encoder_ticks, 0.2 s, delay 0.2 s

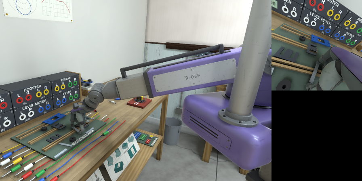R joints -54 72 94 -17 -36 44, 447 535 24, -8 16 -98, 91 42 0, 34, tips 15 10 122, 15 82 123, 7 36 87, -9 31 79, -19 32 71. Torso joints 701. Base. Camera -312 568 466, 87 -37 -32, -38 -92 5
1430,2862,94,1850,1639,2549,34,15,10,122,15,82,123,7,36,87,-9,31,79,-19,32,71,701,0,0,2048

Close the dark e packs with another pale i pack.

1430,2860,94,1847,1642,2551,18,16,17,122,16,77,123,7,35,84,-9,31,76,-17,32,68,701,0,0,2048
